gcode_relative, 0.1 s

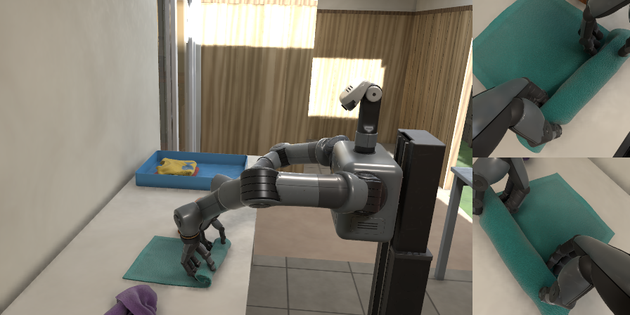R 523 -84 838, -40 2 -92, 89 24 -39, 34, tips 16 22 124, 26 72 125, 6 72 125, -15 73 121. L 522 87 836, -67 2 -74, -70 30 65, 15, tips 17 -31 124, 25 -62 124, 6 -63 125, -14 -63 121. Base. Camera 321 1264 1605, 10 -95 -30, -99 -11 3

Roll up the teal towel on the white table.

T1 G91 G1 X-1.2 Y-0.6 Z-0.5 A-0.1 B-3.1 C0.1 S39.8
T1 M100 (thumb) -1.0 -5.1 0.0
T1 M100 (index) 0.1 6.6 0.0
T1 M100 (middle) 0.0 5.4 1.0
T1 M100 (ring) 0.0 6.3 -0.1
T2 G91 G1 X0.0 Y0.0 Z0.0 A0.0 B0.0 C0.0 S14.5
